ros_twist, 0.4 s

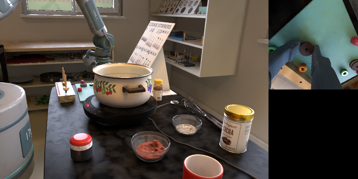R 463 369 23, -5 7 -100, -60 80 9, 34. Base. Camera 284 -710 397, 29 90 -32, 95 -30 2

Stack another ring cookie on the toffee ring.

twist: {linear: {x: -0.001, y: 0.001, z: 0.034}, angular: {x: 0.00, y: 0.00, z: 0.00}}
gripper: {position: 0.030}
cmd_vel: {linear: {x: 0.000, y: 0.000}, angular: {z: 0.000}}
